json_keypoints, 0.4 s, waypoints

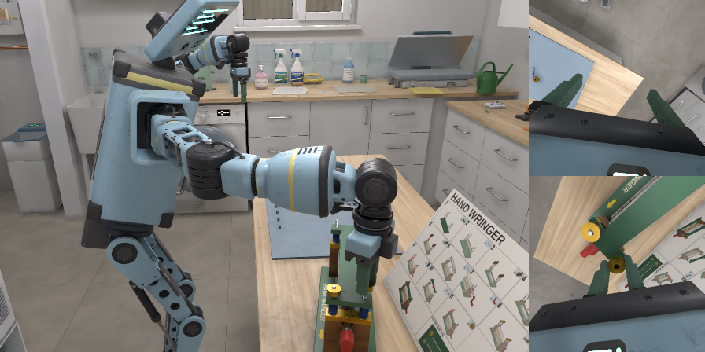R 331 -774 194, 0 0 -100, 82 57 0, 26. L 388 304 335, 0 0 -100, 0 100 0, 110. Base. Camera -57 -1338 689, 29 88 -38, 95 -32 -1
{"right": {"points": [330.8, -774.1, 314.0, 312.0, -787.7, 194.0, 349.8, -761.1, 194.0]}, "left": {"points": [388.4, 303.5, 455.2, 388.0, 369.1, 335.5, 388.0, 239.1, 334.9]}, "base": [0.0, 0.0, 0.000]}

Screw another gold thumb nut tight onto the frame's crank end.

{"right": {"points": [330.7, -774.3, 303.6, 322.6, -780.5, 183.6, 339.1, -768.9, 183.6]}, "left": {"points": [388.0, 303.3, 455.4, 387.7, 368.9, 335.7, 387.7, 238.9, 335.0]}, "base": [0.0, 0.1, 0.000]}
